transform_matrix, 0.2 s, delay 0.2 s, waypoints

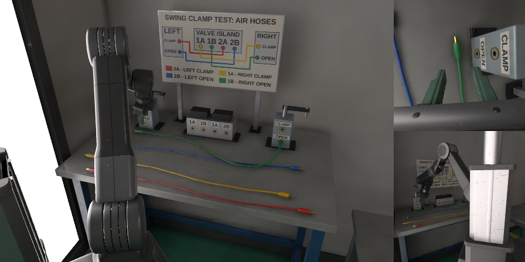R 360 616 951, 7 44 -90, 69 63 36, 39. Base. Camera -45 -547 1562, 43 76 -49, 86 -50 -2
matrix: -0.718 0.692 0.073 0.360 0.647 0.626 0.436 0.616 0.256 0.361 -0.897 0.951; gripper: 0.039
base: 0.000 0.000 0.000

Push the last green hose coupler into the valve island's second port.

matrix: -0.712 0.698 0.075 0.360 0.654 0.621 0.432 0.622 0.255 0.357 -0.899 0.939; gripper: 0.035
base: 0.001 0.000 0.000
